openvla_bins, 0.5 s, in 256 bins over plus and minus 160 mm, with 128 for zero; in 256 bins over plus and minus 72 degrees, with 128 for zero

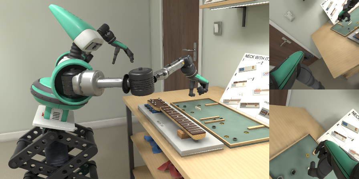R 326 37 1300, 4 97 24, 87 -15 47, 16, tips 17 24 106, 17 67 107, 6 44 74, -10 40 66, -21 39 59. L -73 -173 1542, 5 97 25, -96 11 -24, 96, tips 15 12 123, 21 -106 124, 4 -106 125, -13 -107 122, -28 -104 102. Base. Camera 432, -5 -97 -25

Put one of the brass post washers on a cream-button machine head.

138 135 139 128 128 128 37 128 129 129 127 130 129 128 128 128 128 128 128 127 128 128 128 128 128 128 128 128 255 128 128 128 128 128 128 128 128 128 128 128 128 128 128 128 128 128 128
